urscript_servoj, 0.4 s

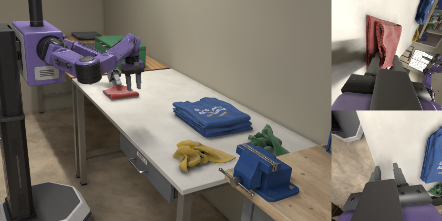R joints 69 85 119 128 -52 -115 -9, 405 -332 991, 8 0 -100, 100 -2 8, 37. L joints 63 54 93 86 -25 -60 15, 516 128 844, -1 -85 -52, -3 -52 85, 38. Torso joints 743. Base. Camera -305 -1850 1546, 47 80 -37, 87 -49 5
servoj([1.2058, 1.4873, 2.0749, 2.2282, -0.8993, -2.0103, -0.1548]) # right
rq_move(154) # right
servoj([1.1007, 0.9339, 1.6274, 1.5082, -0.4330, -1.0456, 0.2583]) # left
rq_move(152) # left
set_torso([0.743])
set_base([0.000, 0.000, 0.0000])

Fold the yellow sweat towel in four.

servoj([1.2038, 1.4890, 2.0739, 2.2281, -0.9027, -2.0058, -0.1587]) # right
servoj([1.1268, 1.0079, 1.6379, 1.5108, -0.4574, -1.1380, 0.3147]) # left
set_base([0.000, 0.000, 0.0002])
